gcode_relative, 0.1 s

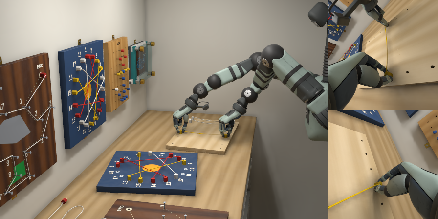R 670 -11 853, 0 0 -100, 90 44 0, 2, tips 12 29 105, 13 49 106, 5 37 57, -8 34 51. L 465 6 854, 0 0 -100, -90 -44 0, 1, tips 12 -29 105, 13 -49 105, 6 -36 57, -8 -34 51. Base. Camera 323 1830 1482, 22 -94 -27, -98 -22 -1

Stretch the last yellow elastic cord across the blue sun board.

T1 G91 G1 X-0.3 Y-0.1 Z2.1 A0.0 B0.0 C0.0 S0.0
T2 G91 G1 X0.6 Y0.4 Z2.2 A0.0 B0.0 C0.0 S0.0
T2 M100 (middle) 0.0 0.0 -1.5
T2 M100 (ring) 0.0 0.0 -2.2
